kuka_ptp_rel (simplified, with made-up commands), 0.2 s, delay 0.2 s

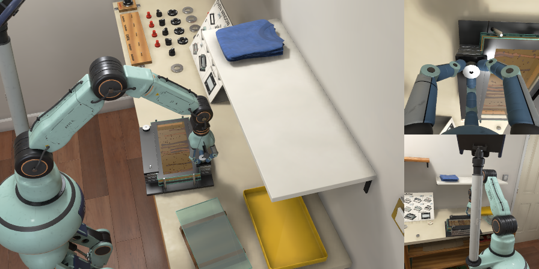R joints -2 36 91 0 46 -145, 537 23 94, 0 0 -100, -84 54 0, 22, tips 0 -19 146, 16 10 146, -17 9 146. Torso joints 284. Base. Camera 297 -1136 1491, 14 67 -73, 97 -24 -3

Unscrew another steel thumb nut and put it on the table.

PTP_REL {A1 -0.11, A2 -0.05, A3 -0.01, A4 -0.32, A5 0.06, A6 -1.08}
GRIP(7.6)
SET_thumb({thumb_x 0.0, thumb_y -1.0, thumb_z 1.4})
SET_index({index_x 2.2, index_y 1.3, index_z 2.0})
SET_middle({middle_x -2.1, middle_y 1.4, middle_z 2.0})
